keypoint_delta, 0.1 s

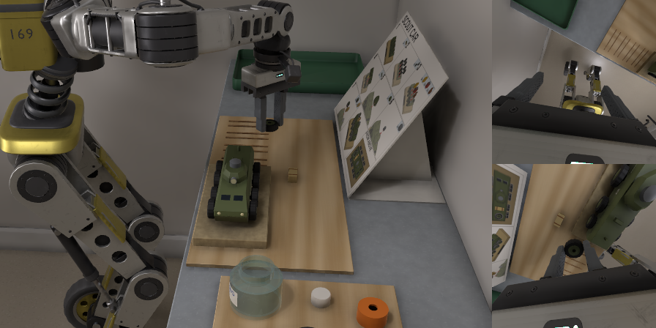R 55 530 1096, 1 100 0, -79 1 -61, 34. L -112 320 1489, 0 100 0, 16 0 -99, 110. Base. Camera 662, 1 50 87, 100 -1 0

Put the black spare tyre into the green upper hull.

R463504479485500506509500496 L500500500500500500500500500 B500500500
